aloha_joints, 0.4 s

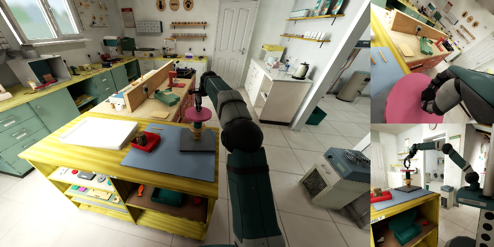R joints -6 37 53 53 0, 757 87 1134, 1 0 -100, 99 10 1, 32, tips 15 22 124, 21 69 125, 4 70 125. Torso joints 569. Base. Head 0 36. Camera 27 173 1537, 81 0 -59, -1 -100 0
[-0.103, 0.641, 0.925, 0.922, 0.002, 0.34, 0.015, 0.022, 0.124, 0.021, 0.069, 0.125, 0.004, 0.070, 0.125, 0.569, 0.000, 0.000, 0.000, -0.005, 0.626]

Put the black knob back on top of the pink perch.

[-0.103, 0.638, 0.946, 0.904, 0.002, 0.18, 0.015, 0.026, 0.124, 0.021, 0.067, 0.125, 0.004, 0.069, 0.125, 0.569, 0.000, 0.000, 0.000, -0.005, 0.627]
